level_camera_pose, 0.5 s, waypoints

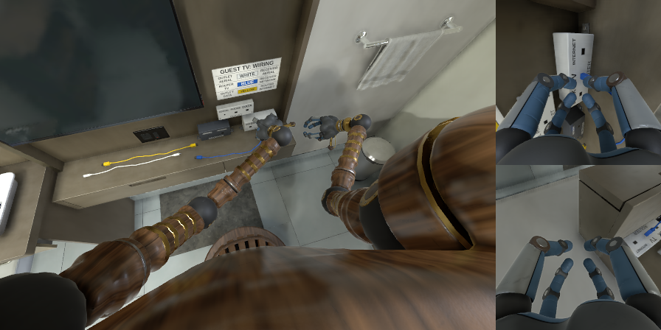R 351 870 667, -58 70 40, -53 -71 47, 38, tips 0 -29 179, 29 0 179, 0 29 179, -29 0 179. L 77 787 637, -20 65 73, 82 52 -24, 27, tips 0 26 178, 20 2 175, -2 -21 175, -27 -2 178. Base. Camera 870, 0 89 45, 100 0 0
R588717417442570540447429547038t500500500i500500500m500500500r500500500 L519697409480565573582552476027t500500500i500500500m500500500r500500500 B500500500

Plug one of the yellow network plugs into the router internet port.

Rt500499500 L480695395520566572556553436037t500503501i508498504m502493504r498502501
